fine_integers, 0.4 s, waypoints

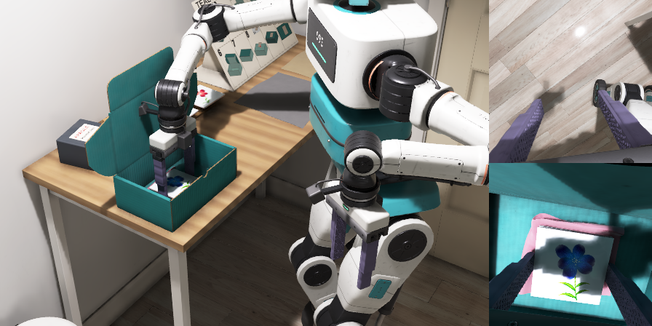R 473 -93 29, 0 0 -100, -71 -70 0, 99. L 209 440 174, 0 0 -100, 26 -97 0, 78. Base. Camera 615 1375 1106, -17 -80 -57, -98 21 0
47278,-9339,2941,-28959,12116,-2,9941,20858,43957,17360,31137,4116,-25,7825,0,0,0

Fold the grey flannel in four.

47244,-9346,3008,-29027,11983,104,10941,20869,43956,17358,31168,4063,24,7825,14,-1,0
